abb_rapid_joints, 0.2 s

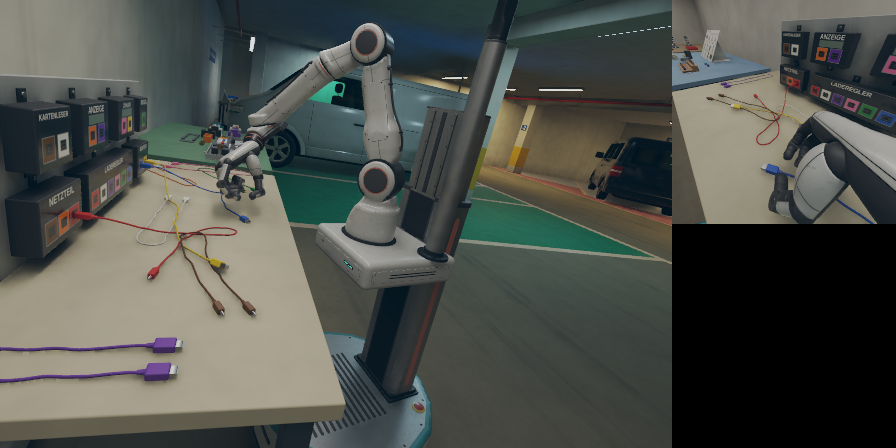R joints 53 11 124 -107 -81 116, 403 -157 901, -14 50 -85, 96 27 0, 13, tips 24 42 155, 24 91 156, 9 62 105, -14 57 94, -30 56 85. Torso joints 448. Base. Camera 690 812 1210, -50 -81 -31, -86 47 18
MoveAbsJ [52.8,11.4,123.8,-107.0,-81.3,116.2], vmax, fine, tool0;
g_MoveTo 13.5;
Set_thumb [24.1,41.7,154.5];
Set_index [24.5,91.2,156.4];
Set_middle [8.7,61.6,105.4];
Set_ring [-13.8,57.0,93.8];
Set_little [-30.0,55.7,84.6];
Set_torso [448.1];
Set_base [0.0,0.0,0.0];

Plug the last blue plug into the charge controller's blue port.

MoveAbsJ [50.3,13.0,126.7,-105.8,-76.0,112.0], vmax, fine, tool0;
g_MoveTo 12.9;
Set_thumb [24.2,41.7,154.5];
Set_index [24.0,91.2,156.2];
Set_middle [8.6,61.6,105.5];
Set_ring [-13.9,56.4,93.2];
Set_little [-30.4,55.4,84.5];
